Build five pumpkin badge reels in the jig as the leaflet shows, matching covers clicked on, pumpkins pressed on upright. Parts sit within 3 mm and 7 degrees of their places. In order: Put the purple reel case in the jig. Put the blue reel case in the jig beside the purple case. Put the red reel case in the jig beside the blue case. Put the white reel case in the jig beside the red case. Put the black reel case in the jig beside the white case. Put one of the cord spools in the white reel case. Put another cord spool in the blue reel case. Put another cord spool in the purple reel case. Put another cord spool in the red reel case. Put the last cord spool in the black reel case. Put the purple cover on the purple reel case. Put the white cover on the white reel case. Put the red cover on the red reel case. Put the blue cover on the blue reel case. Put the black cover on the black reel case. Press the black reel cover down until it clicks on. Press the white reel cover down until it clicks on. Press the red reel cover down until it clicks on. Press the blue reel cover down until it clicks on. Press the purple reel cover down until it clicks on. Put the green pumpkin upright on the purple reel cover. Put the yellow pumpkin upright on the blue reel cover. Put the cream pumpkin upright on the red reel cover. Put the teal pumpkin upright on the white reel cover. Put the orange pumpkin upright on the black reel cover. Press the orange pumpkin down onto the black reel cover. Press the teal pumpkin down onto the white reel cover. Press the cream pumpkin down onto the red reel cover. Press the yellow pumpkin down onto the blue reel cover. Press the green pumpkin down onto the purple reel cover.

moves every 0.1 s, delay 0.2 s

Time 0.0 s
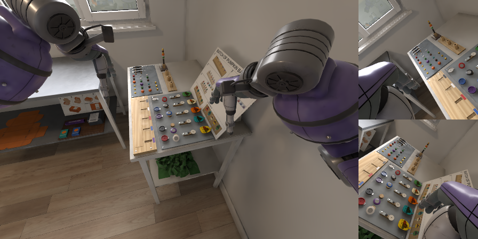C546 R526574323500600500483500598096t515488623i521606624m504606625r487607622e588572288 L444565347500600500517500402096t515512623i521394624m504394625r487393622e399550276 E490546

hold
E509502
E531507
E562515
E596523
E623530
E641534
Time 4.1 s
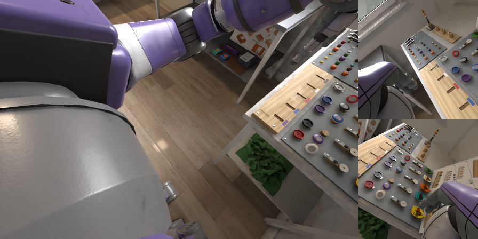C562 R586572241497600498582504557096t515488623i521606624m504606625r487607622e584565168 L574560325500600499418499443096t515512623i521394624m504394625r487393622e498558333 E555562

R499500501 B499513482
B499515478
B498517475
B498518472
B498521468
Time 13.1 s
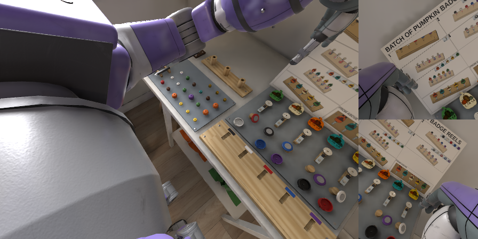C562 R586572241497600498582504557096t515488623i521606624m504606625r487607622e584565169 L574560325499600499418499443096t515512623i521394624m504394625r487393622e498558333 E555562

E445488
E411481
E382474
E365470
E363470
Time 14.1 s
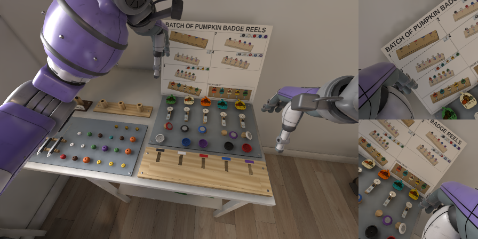C551 R549575304499600496511504599096t515488623i521606624m504606625r487607622e603569255 L478564350500600499489499401096t515512623i521394624m504394625r487393622e423561298 E506551

hold
hold
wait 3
Rr500499500
Ri501500500m501500500r500482501
Ri502500500r501452490
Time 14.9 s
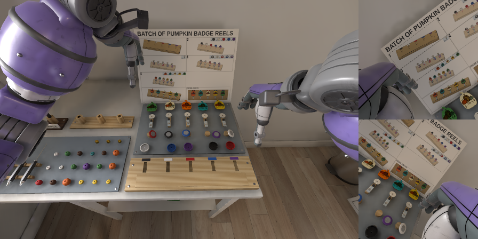C550 R541576309500600496500504600096t515488623i521606624m504606625r487607622e600569266 L466564347500600499500499400096t515512623i521394624m504394625r487393622e416562290 E500550

Ri502500500m502500500r502438461
Rr502456449
hold
Rr501498481
Rr500500492
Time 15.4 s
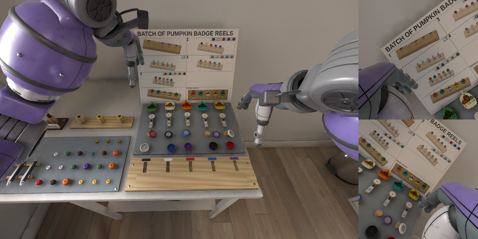C550 R541576309500600496500504600096t515488623i523606624m506606625r489540579e600569266 L466564347500600499500499400096t515512623i521394624m504394625r487393622e416562290 E500550

hold
R499501500499498500500r500500498
R496503501498494499500
R491507502496488498500
R486511503494481497500
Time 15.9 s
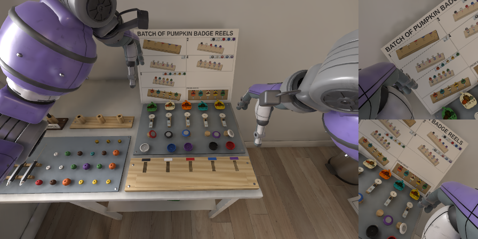C550 R541576309500600495498505600096t515488623i523606624m506606625r490540566e600569266 L466564347500600499500499400096t515512623i521394624m504394625r487393622e416562290 E500550

R481514503493475497500
R478515504493470497500
R475517504493465498500
R472518505494462500500
R470518505496461503500
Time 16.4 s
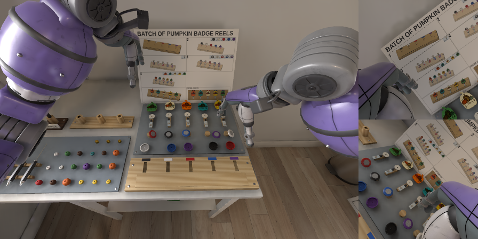C550 R532582310510598486457517589096t515488623i523606624m506606625r490540566e597570269 L466564347500600499500499400096t515512623i521394624m504394625r487393622e416562290 E500550

R468517505498460505500e486504510
R469516506500462507500e487502510
R470515506502466508500e487502509
R472514506503470509500e488503508
R475511506504475509500e489502507
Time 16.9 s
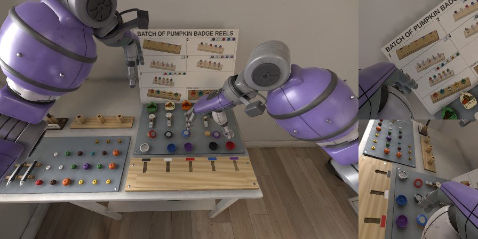C550 R516592313513599490409516538096t515488623i523606624m506606625r490540566e589572275 L466564347500600499500499400096t515512623i521394624m504394625r487393622e416562290 E500550

R479509506504479508500e491501506
R483507505504484507500e492501505
R488505503503490505500e495501503
R494502501502495503500
hold
